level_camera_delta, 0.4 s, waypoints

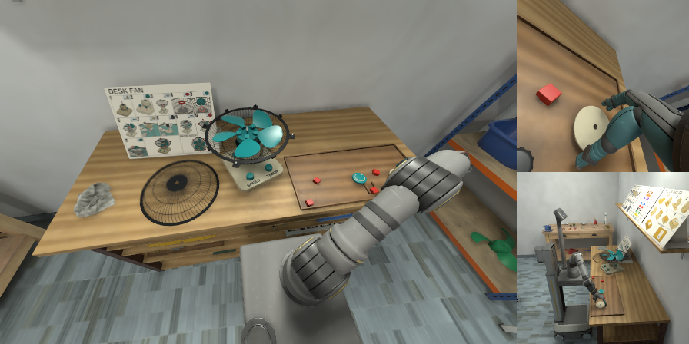R 591 571 427, -1 100 0, 36 0 93, 81, tips 12 -11 103, 20 88 105, 5 89 105. Base. Head -9 53. Camera 607, 0 79 61, 100 0 0

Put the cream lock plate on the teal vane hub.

R500512499500500500500t499500500i501501500m500500500
